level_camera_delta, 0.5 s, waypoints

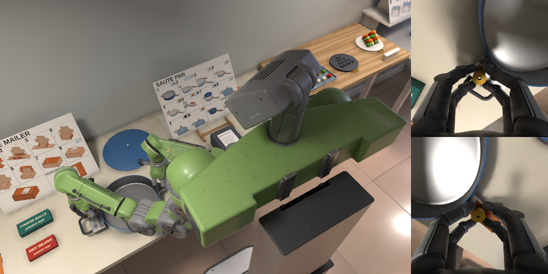R -219 1155 716, 0 100 1, 22 -1 98, 12, tips 18 -14 146, 18 13 147, -18 14 147, -18 -14 147. L -506 1158 577, 0 100 -1, 93 0 -36, 12, tips 18 14 146, 18 -14 147, -18 -14 146, -18 14 147. Base. Camera 2041, -3 77 64, 100 3 0

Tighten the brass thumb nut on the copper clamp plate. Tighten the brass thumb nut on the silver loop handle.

R500500500500488500488t500509500i500492500m500491500r500505499 L500500500500488500492t500497500i500504500m500510500r500491500 B500500500
